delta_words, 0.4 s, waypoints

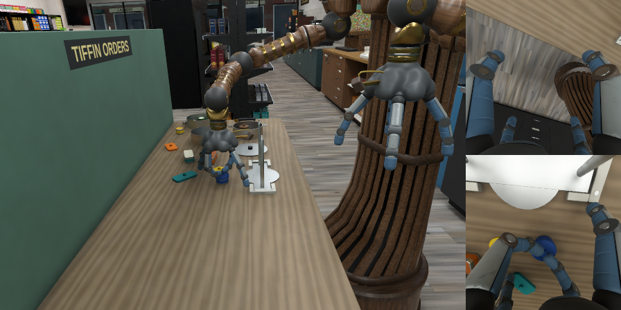R -64 501 1045, 0 100 0, -67 0 -75, 7, tips 0 -12 161, 116 0 177, 0 14 162, -116 0 177. L 344 259 665, 0 100 0, -91 0 41, 195, tips 0 110 179, 110 0 179, 0 -110 179, -110 0 179. Base. Camera 537, -2 38 93, 100 5 0

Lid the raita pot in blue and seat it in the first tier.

R right 1 down 18 tipaway 0 close 7t500506495i500500500m500490493r500500500 L right 1 B500500500
